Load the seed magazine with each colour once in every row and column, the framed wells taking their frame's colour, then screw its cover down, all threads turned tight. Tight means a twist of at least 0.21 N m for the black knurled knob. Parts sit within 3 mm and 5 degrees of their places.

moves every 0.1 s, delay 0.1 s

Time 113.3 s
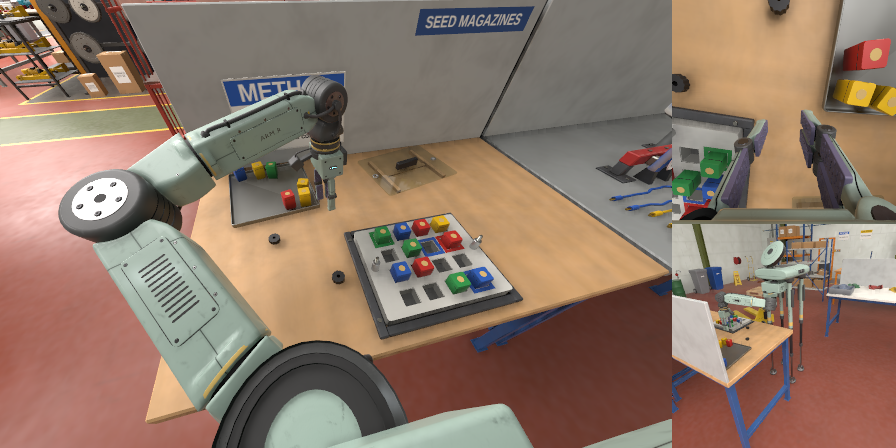C548 R492600366500600499461501592041e429555304

R452502528501496500500e495503495
R456502526501496501500e498503499
R462502523501497501500e500503501
R472501517500498501500
R484501510500498501500
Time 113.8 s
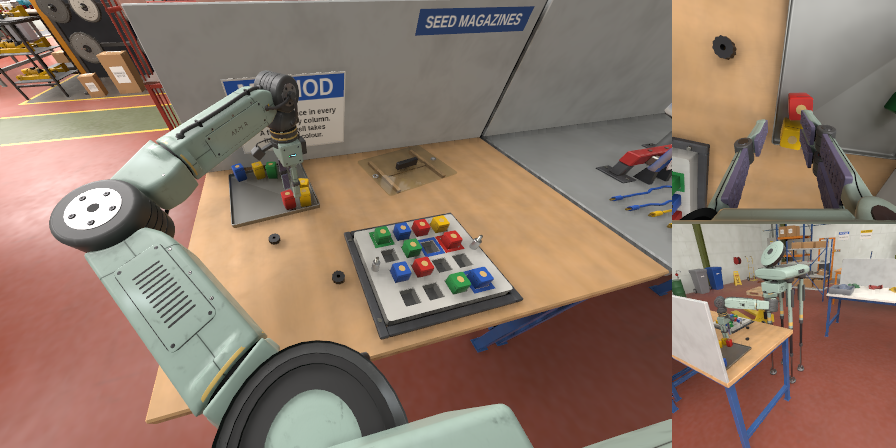C548 R468601380500600499454501589041e427557302

R493500505
hold
hold
hold
R501504500
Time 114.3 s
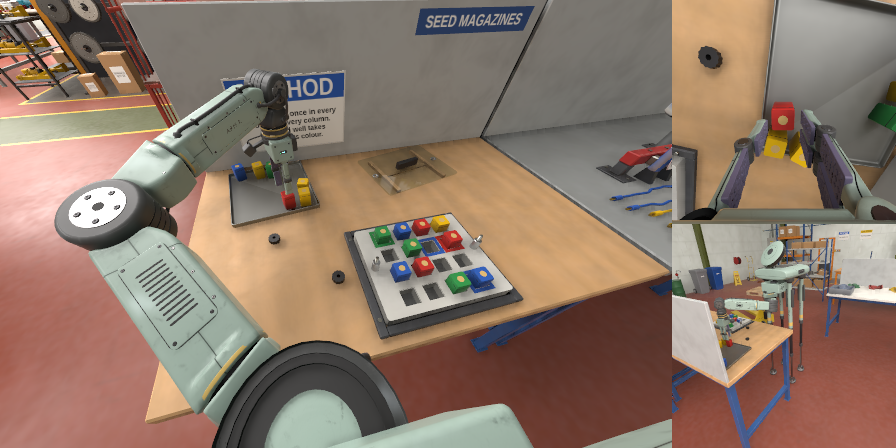C548 R463601383499600499452500588041e427557302

R500510499
R500517499500501500500
R500521499
R500519500e496508497
R500513500e498504499
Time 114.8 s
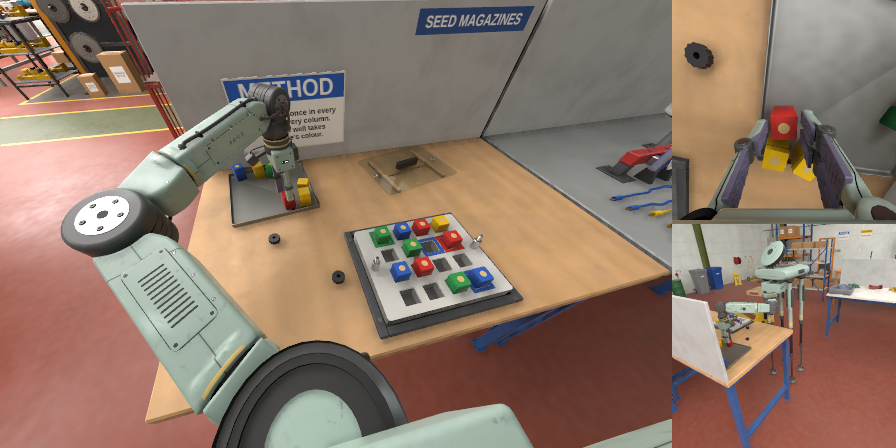C548 R463609383499600499453500588041e426561302

R500506500e499502499
Re499502499
hold
hold
R500500500500500500484
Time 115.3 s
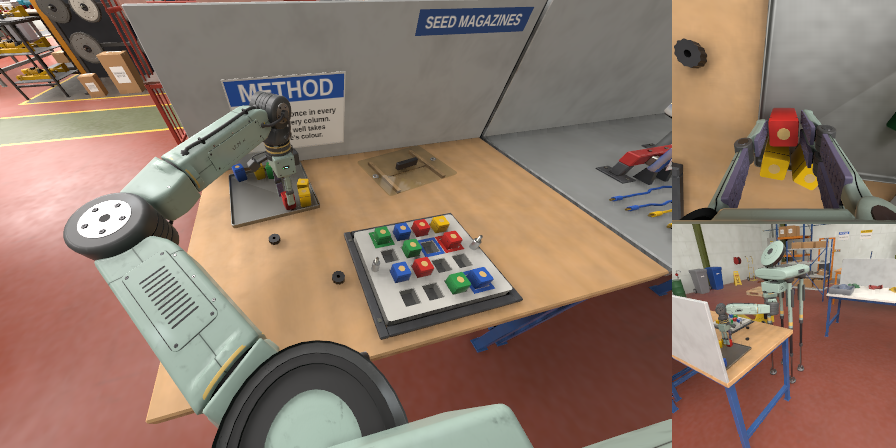C548 R463611383499600500453500588041e426563302

hold
hold
hold
hold
hold
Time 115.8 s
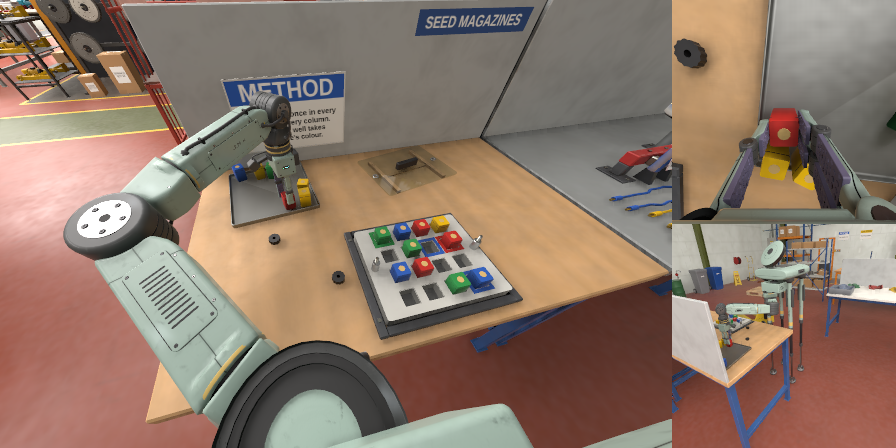C548 R463611383499600500453500588033e426563302

R500499500500500499492
R500494500
R500487500
R500473500
R501463499500499501500e506479500
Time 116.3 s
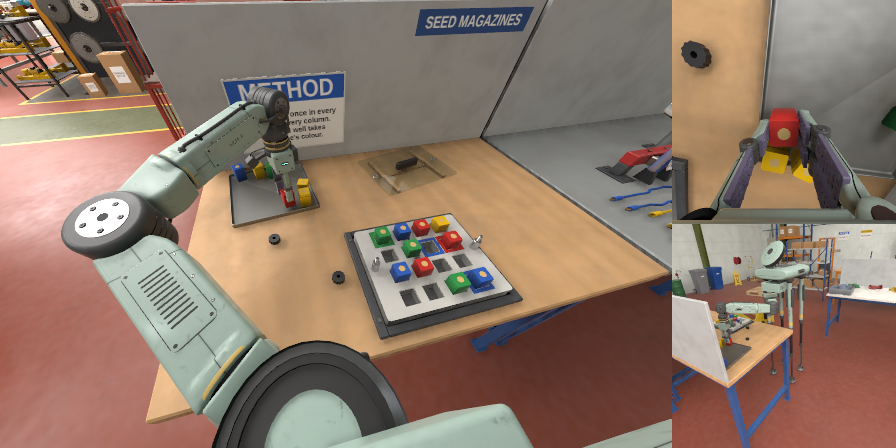C548 R463609383500600500453500588033e426562302

R507463493500496501500e505477497
R514470486500493500500e502482495
R523482477500488500500e498487491
R531492469500484500500e495490488
R534497465499482500500e495491488
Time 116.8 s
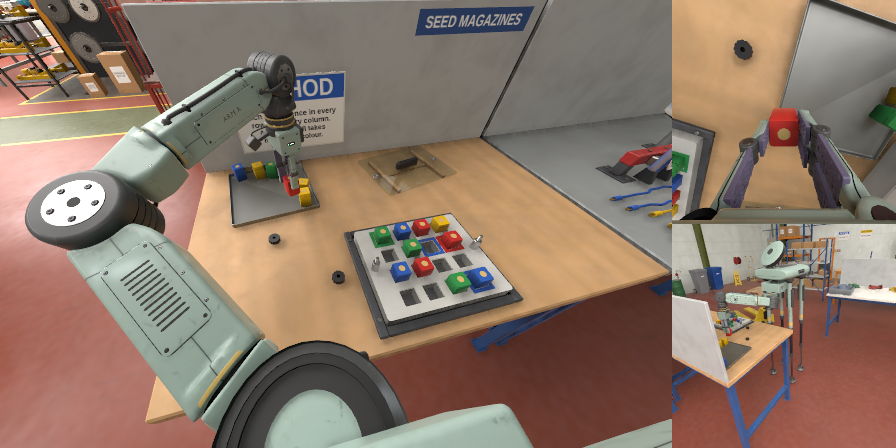C548 R471592375499600501441499581033e427552300

R535498464499481499500e496490489
R534498465499481499500e498489491
R535498464499481499500e500487492
R535498464499481499500e502486493
R535498465500481499500e504484494
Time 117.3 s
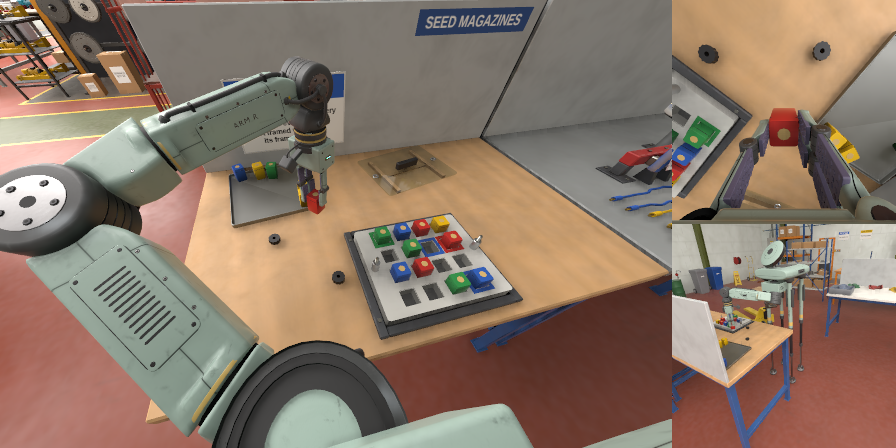C548 R487591358499600500419499559033e426546294

R536498464500481499500e504492500
R535497465499482499500e505499506
R535498464499481500500e507503512
R535498465499481500500e508501513
R535497465499482499500e510501515
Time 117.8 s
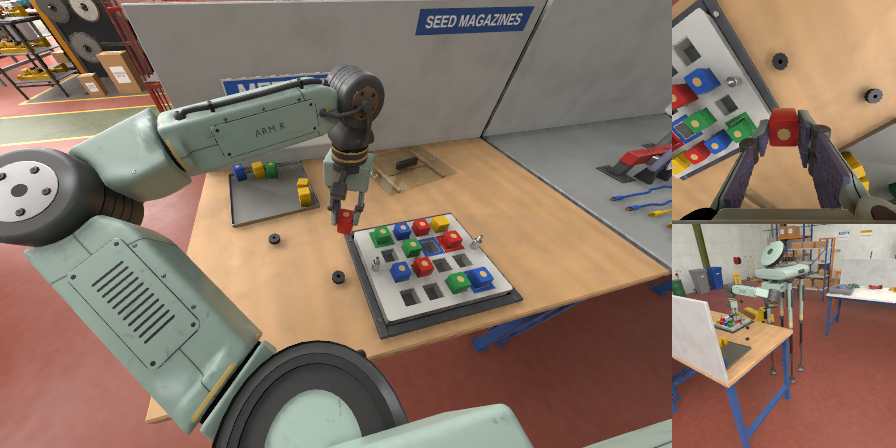C548 R507590337499600500403499524033e428542295

R536497464499481499500e514498516
R535498465500481499500e517497518
R536498464500481500500e521497522
R536499464499481500500e524498525
R534502466499483499500e527502526
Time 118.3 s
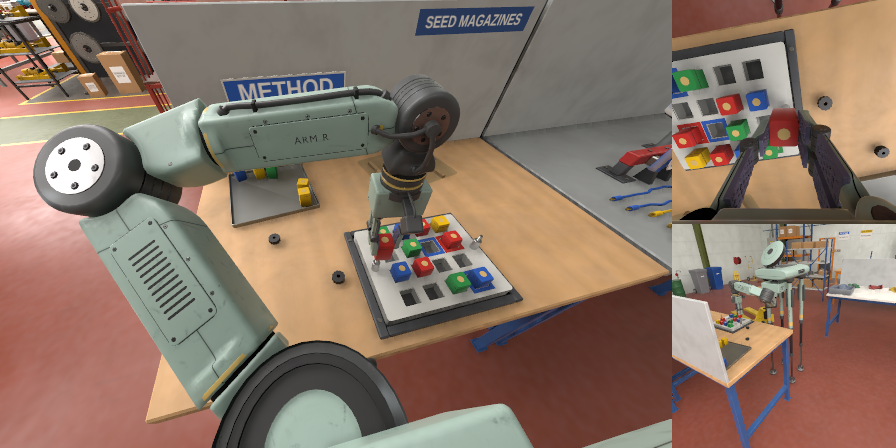C548 R526589318499600500401499489033e437540304

R531509469500489499500e527506527
R526516473e527511527
R520515481e522515524
R513511488e515512516
R505505495
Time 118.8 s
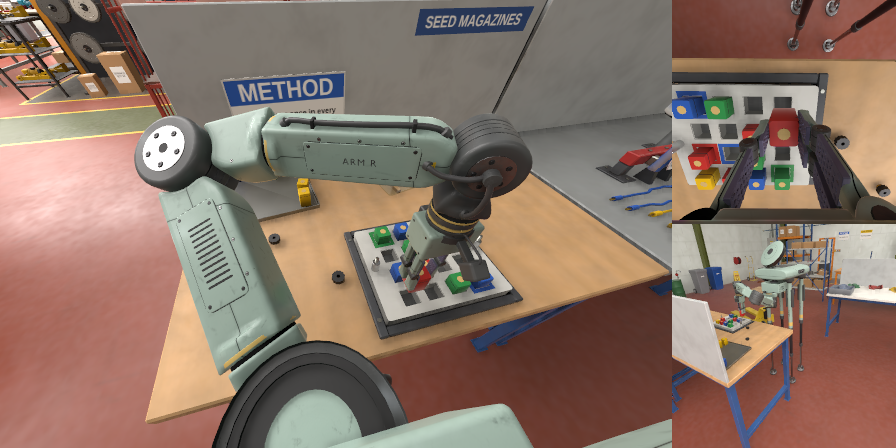C548 R539594304500600501403500476033e451543318

hold
hold
R500504500
R500510500
R500519500
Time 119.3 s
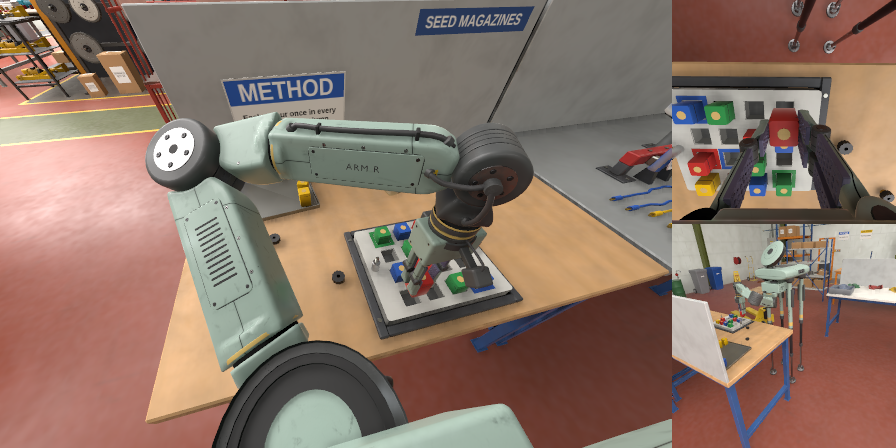C548 R541597303500600500403500476033e452545319

R500525500
R500525500
R500522500
R500516499
R500511500
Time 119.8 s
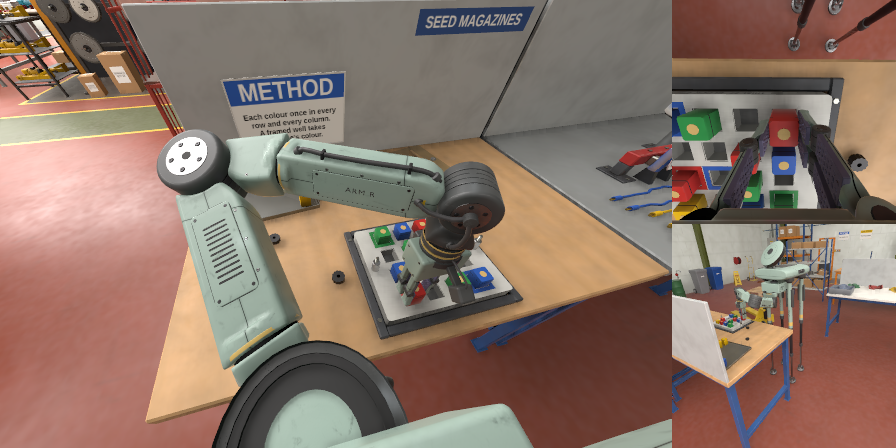C548 R541609303500600500403500476033e452549321

R500506500
hold
hold
R501500500499500500510
R501500500499500500508
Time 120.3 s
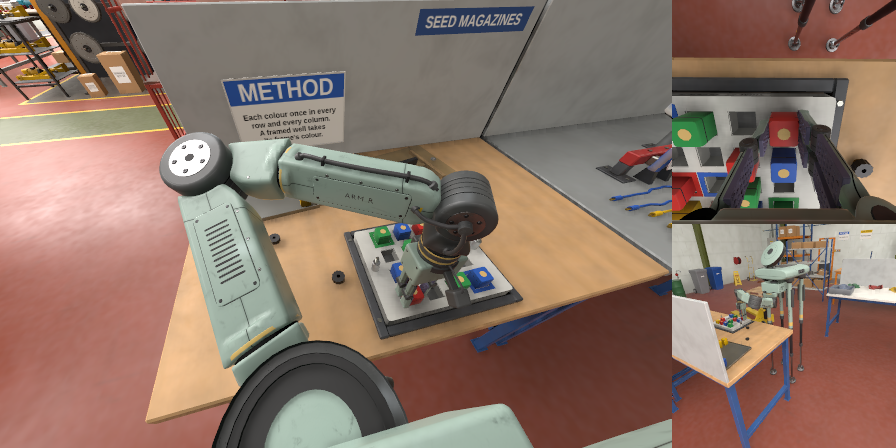C548 R541611303500600500403500476033e452551322

R500500500
hold
R500499500
R500494500
R500486500
R499474501
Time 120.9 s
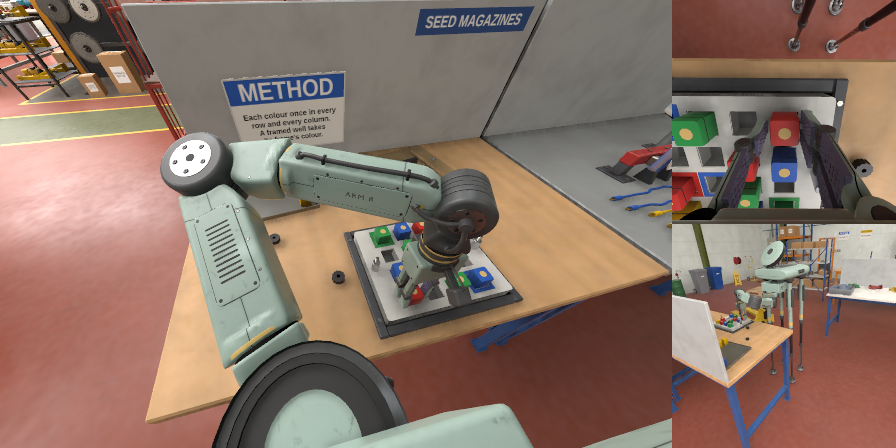C548 R541610303500600499403500476041e452551322

R496466505
R486472518
R475485532
R468496540e469515483
R466501543
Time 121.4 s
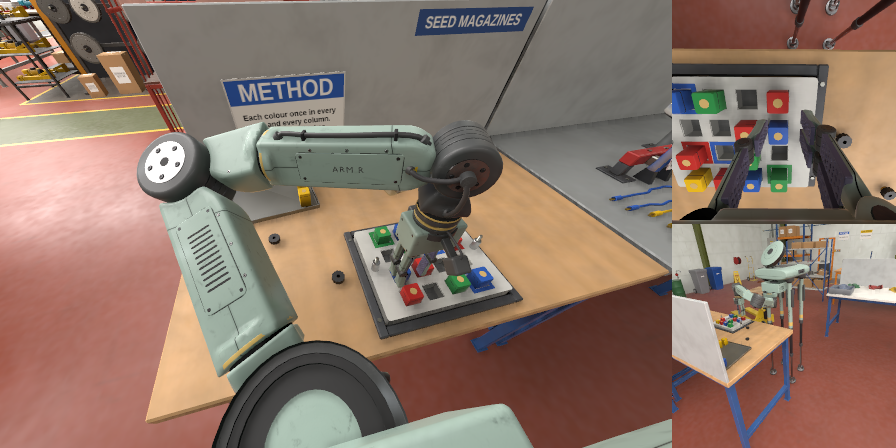C548 R535597310500600499403500476041e446550317

R466503543e474506479
R465503544e476497476
R465503544e481500481
R466503543501499501500
R466504544e488500487
